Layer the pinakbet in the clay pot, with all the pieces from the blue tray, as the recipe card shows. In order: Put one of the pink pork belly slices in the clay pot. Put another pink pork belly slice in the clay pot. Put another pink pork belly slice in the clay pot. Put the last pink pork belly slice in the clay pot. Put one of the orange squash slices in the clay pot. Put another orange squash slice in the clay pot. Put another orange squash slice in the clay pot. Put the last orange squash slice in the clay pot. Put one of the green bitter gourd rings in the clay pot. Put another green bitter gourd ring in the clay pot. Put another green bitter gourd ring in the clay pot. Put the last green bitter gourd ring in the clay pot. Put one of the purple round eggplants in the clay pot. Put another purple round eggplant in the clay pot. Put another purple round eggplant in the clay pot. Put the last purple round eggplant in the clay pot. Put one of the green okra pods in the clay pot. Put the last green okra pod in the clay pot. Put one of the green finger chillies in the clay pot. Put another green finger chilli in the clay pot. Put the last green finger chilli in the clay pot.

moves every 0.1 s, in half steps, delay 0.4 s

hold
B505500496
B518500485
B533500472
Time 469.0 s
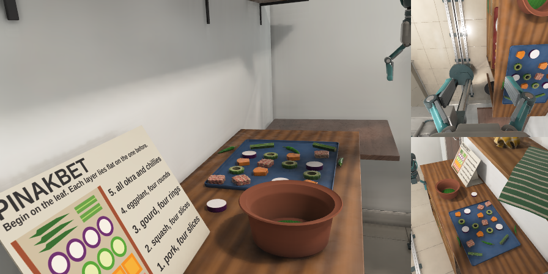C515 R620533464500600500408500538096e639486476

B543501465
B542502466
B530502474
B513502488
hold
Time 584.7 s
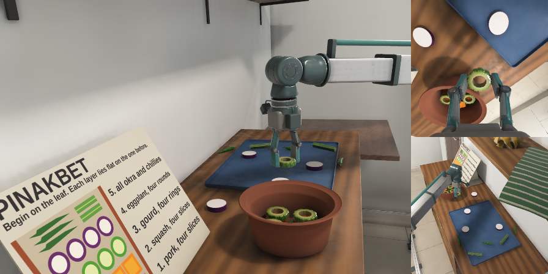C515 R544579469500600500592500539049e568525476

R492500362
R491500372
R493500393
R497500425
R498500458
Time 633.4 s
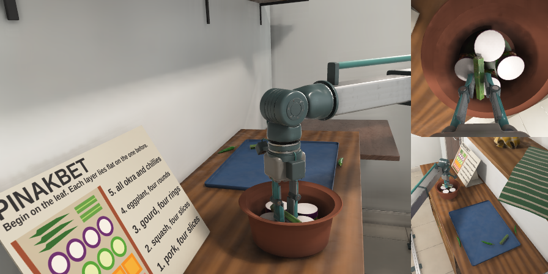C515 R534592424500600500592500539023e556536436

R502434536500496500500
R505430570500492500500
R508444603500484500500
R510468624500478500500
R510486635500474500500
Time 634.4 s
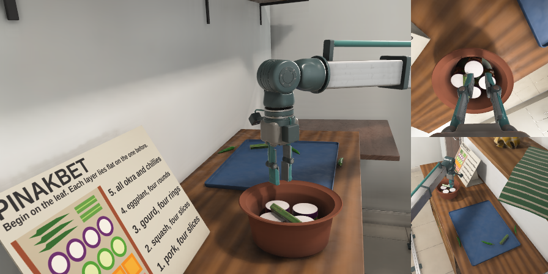C515 R536579447500600500586500550023e558525454

R510508639503472499500
R510510641502472501500
R510514641502472501500
R512514640500472500500
R510516639500472500500
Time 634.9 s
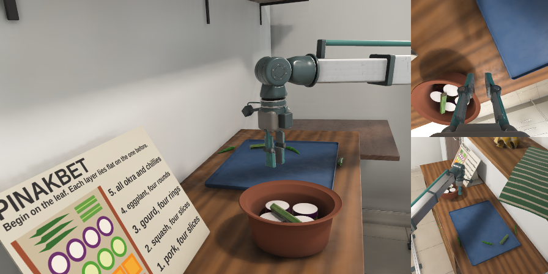C515 R538579475500600499575500567023e562525479

R510516639500472500500
R510516639500472500500
R510516639502472501500
R510516639502472501500
R512516640502472501500
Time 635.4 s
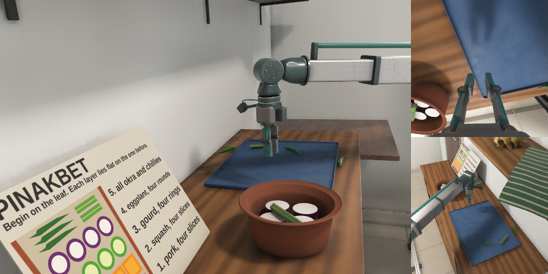C515 R540582504500600499560500580023e565527505

R512516640501472498500
R512516640501472498500
R510516639500472500500
R510516639502472501500
R510516639502472501500
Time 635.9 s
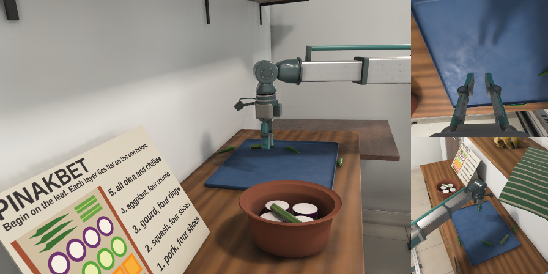C515 R543585532500600500543500590023e567530530

R512516640502472501500
R510516639500472500500
R510516639500472500500
R510516639500472500500
R512516635500472500500
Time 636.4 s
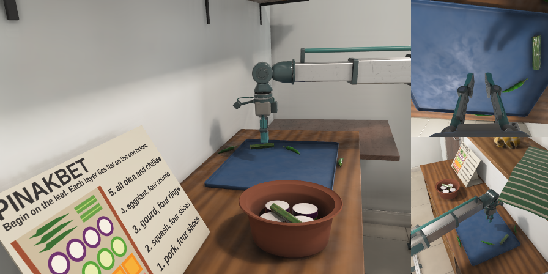C515 R545589561500600500524500597023e569533554

R511514618503474499500
R508512593503478499500
R504506558502484501500
R501504529500492500500
hold
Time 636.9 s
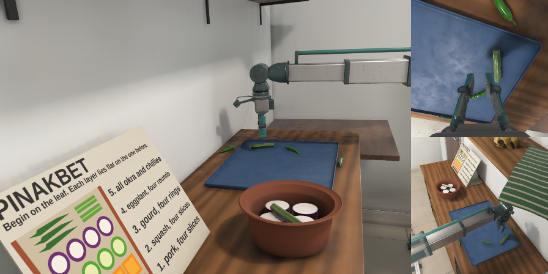C515 R547592589500600499504501600023e571536579

hold
hold
R500504500500500500513
R500510500500498500500
R500518500
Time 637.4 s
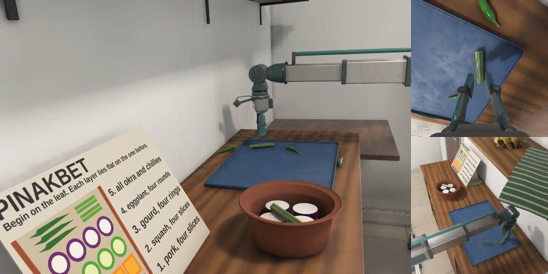C515 R548593599500600500495500600023e572537590

R498526499
R498546499
R498564499
R500564500
R500550500
R500530500
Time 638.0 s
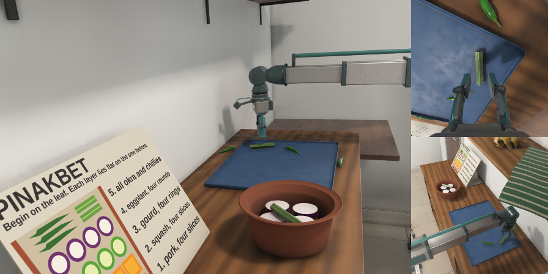C515 R548596599500600500495500600036e571539590

hold
hold
hold
hold
R500500500500500500479
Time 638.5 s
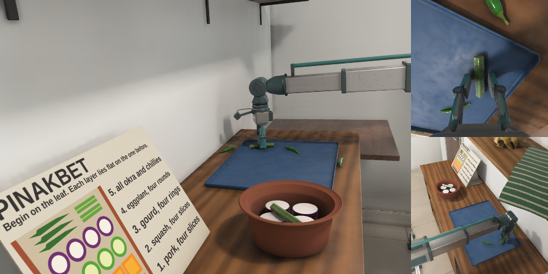C515 R548606599500600500495500600036e571549590

hold
hold
hold
hold
hold
R500486500
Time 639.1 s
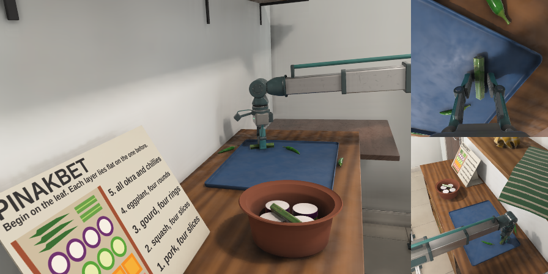C515 R548607599500600500495500600029e571549590

R500460500
R501432483500506500500
R500412454500514500500
R500416419500522500500
R498434388500526500500
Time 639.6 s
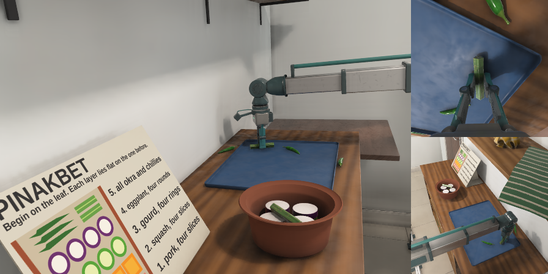C515 R548606599500600500495500600017e571549590

R497458368500528500500
R498474358500530500500
R497482353500530500500
R497484353500530500500
R497484353500530500500
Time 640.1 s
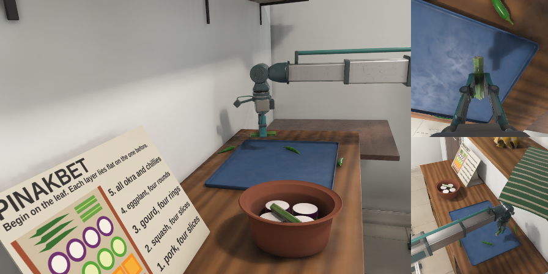C515 R548591585500600500506500600017e571536581

R497484353500530500500
R498484351500528500500
R498484351498528499500
R498486351498528499500
R497486353498530499500
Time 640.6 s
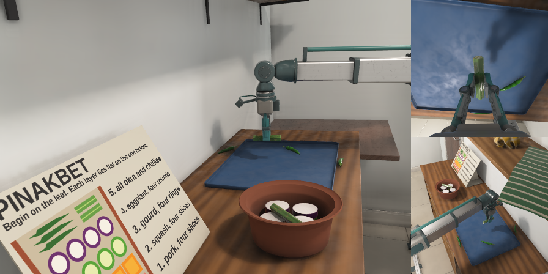C515 R547587556500600501527499596017e571532555

R497486353500530500500
R497484353499530502500
R498484351499528502500
R498484351500528500500
R496484351498528499500
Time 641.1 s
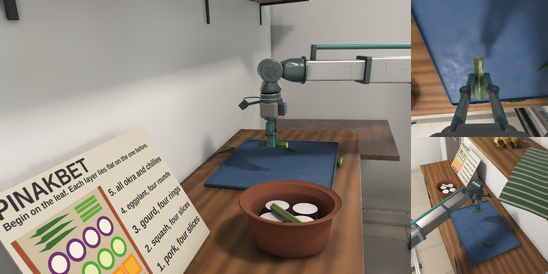C515 R546584526500600500547499589017e571529528

R495486352498530499500
R497488353498530499500
R497490353500530500500
R498494351500530500500
R498496351499528502500
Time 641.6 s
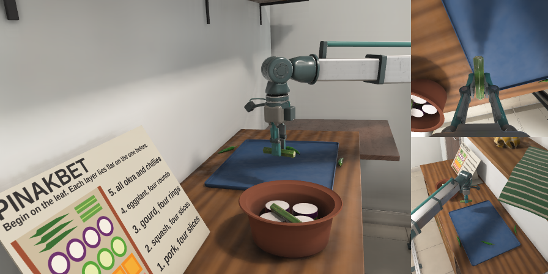C515 R545581495500600501564499577017e570527502

R498498351499528502500
R498500351499528502500
R496500351498530499500
R496500351498530499500
R497500364498528499500
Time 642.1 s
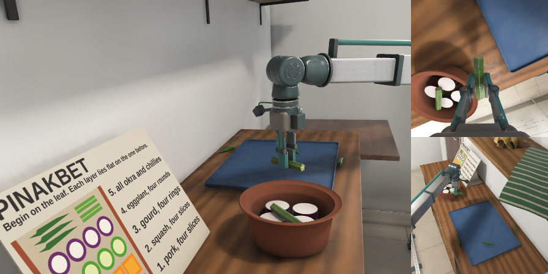C515 R544579465500600501578500562017e568525475

R498500386500524500500
R499500421500518500500
R499500456500512500500
hold
hold
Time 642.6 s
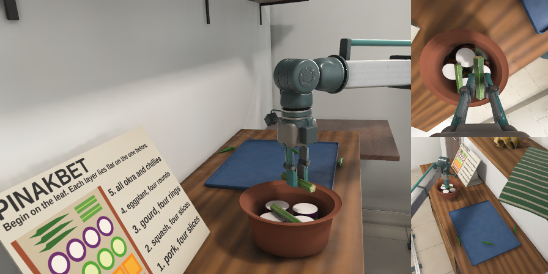C515 R543579436500600500589500545017e566525448

hold
hold
R499518502
R499538502
R499556502
R500562500
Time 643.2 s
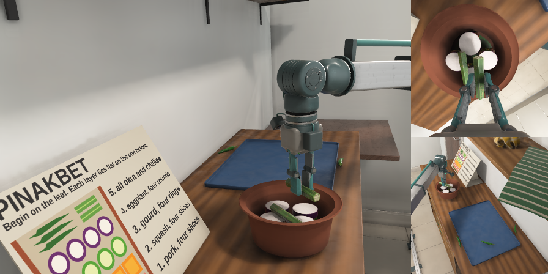C515 R543579428500600501592500539017e565525439

R500556500
R500544500
R500526500
hold
hold
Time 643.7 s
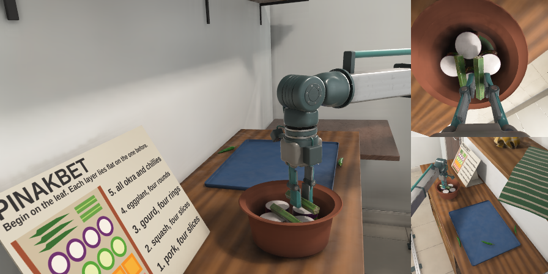C515 R543588428500600500592500539017e565531439

hold
R500502500500500500506
hold
hold
hold
hold
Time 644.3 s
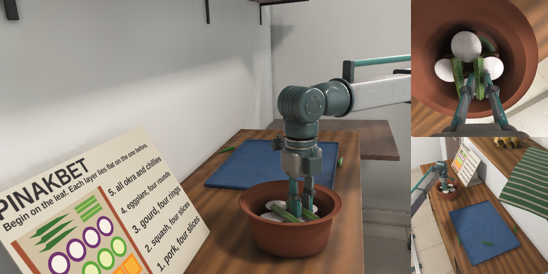C515 R543592428500600500592500539017e565536439

R500484500
R501458503
R504436526
R511426561
R518438597
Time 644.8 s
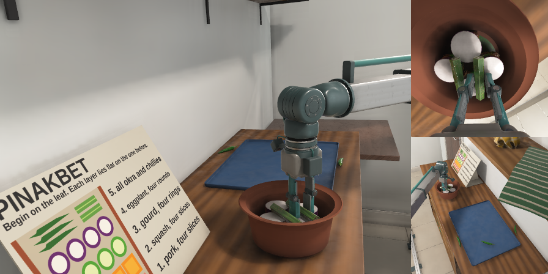C515 R543592428500600500592500539023e565536439

R524460623500498500500
R526482637
R526494644500498500500
R525500645500498500500
R527502646500498500500
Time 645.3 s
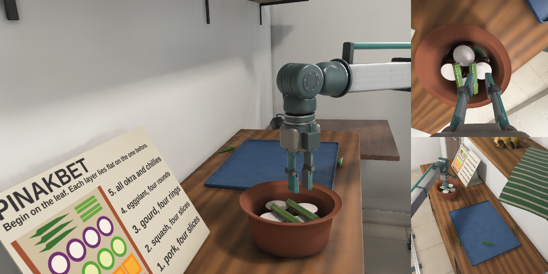C515 R545580438500600500592500539023e567527446

R527506646500498500500
R527510646
R525514645
R525516645500498500500
R526516644
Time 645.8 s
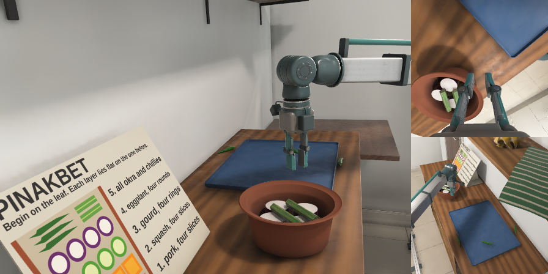C515 R551579467500600500592500540023e573525473

R528518644
R528518644503498499500
R527518646
R525518645
R525518645500498500500
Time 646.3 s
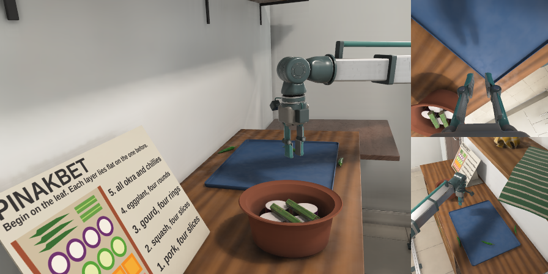C515 R556582497500600499591501541023e580527499

R525518645
R525518645
R526520644502498501500
R528520644
R528518644
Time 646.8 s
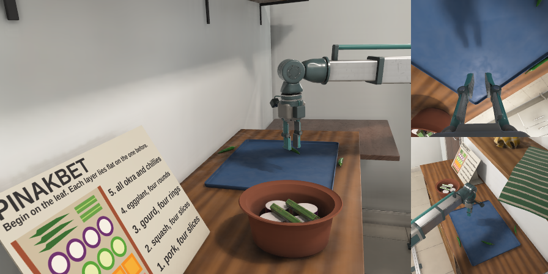C515 R562586527500600499591500542023e586531525

R528518644
R525518645500498500500
R526518644
R522516631
R519514608503498499500
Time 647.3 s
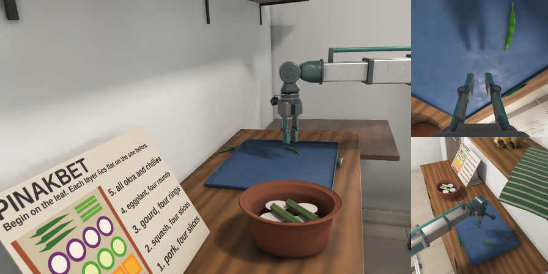C515 R567590556500600500590501543023e591534550

R514510574
R509506541
hold
hold
hold
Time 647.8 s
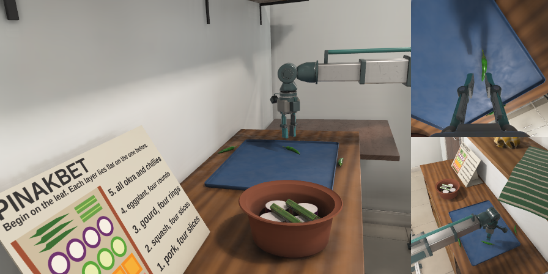C515 R572593583500600499590501544023e595537574

R500502500500502500508
R500520500500504500500
R499540502500508500500
R499556502
R499562502
R500556500
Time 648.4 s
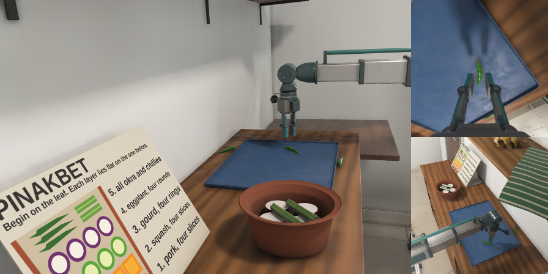C515 R573594586500600500590500544023e596538578

R500544500
R500528500
hold
hold
hold
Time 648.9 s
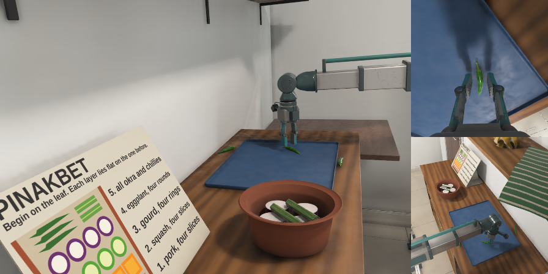C515 R573603586500600500591500541031e596546578

hold
R500500500500500500481
hold
hold
hold
hold
